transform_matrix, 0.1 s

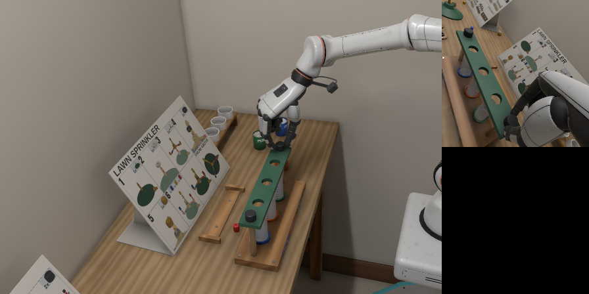R 559 -22 179, 0 -1 -100, 77 64 0, 11, tips 22 44 177, 22 88 178, 10 64 99, -14 59 89, -31 58 80. Base. Camera 147 1163 1046, 38 -73 -57, -91 -40 -9
matrix: -0.639 0.770 0.003 0.559 0.770 0.639 -0.005 -0.022 -0.006 -0.001 -1.000 0.179; gripper: 0.011; thumb: 0.022 0.044 0.177; index: 0.022 0.088 0.178; middle: 0.010 0.064 0.099; ring: -0.014 0.059 0.089; little: -0.031 0.058 0.080
base: 0.000 0.000 0.000

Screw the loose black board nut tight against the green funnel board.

matrix: -0.638 0.770 0.003 0.559 0.770 0.638 -0.005 -0.022 -0.006 -0.001 -1.000 0.180; gripper: 0.016; thumb: 0.022 0.040 0.176; index: 0.022 0.091 0.178; middle: 0.010 0.064 0.098; little: -0.030 0.058 0.079
